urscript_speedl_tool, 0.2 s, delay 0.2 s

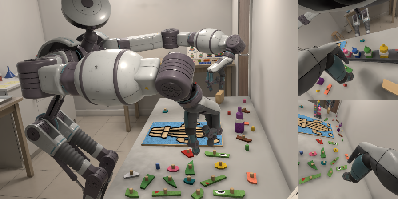R 124 364 732, 0 100 0, 77 0 64, 25, tips 21 26 154, 23 89 155, 9 54 93. L 333 418 1526, -1 100 1, 92 1 40, 23, tips 22 -27 153, 22 -88 155, 8 -54 93. Base. Camera 557, -2 29 96, 100 8 0

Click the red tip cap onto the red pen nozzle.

speedl(in_tool([0.000, 0.000, 0.000, 0.00, 0.00, 0.00]), a=5) # right
rq_move(201) # right
set_thumb([0.000, 0.000, 0.000]) # right
set_index([0.000, 0.000, 0.000]) # right
set_middle([0.000, 0.000, 0.000]) # right
speedl(in_tool([-0.147, -0.022, 0.116, -0.03, 0.00, -0.96]), a=5) # left
rq_move(204) # left
set_thumb([0.000, 0.000, 0.000]) # left
set_index([0.000, 0.000, 0.000]) # left
set_middle([0.000, 0.000, 0.000]) # left
set_base([0.000, 0.000, 0.00])
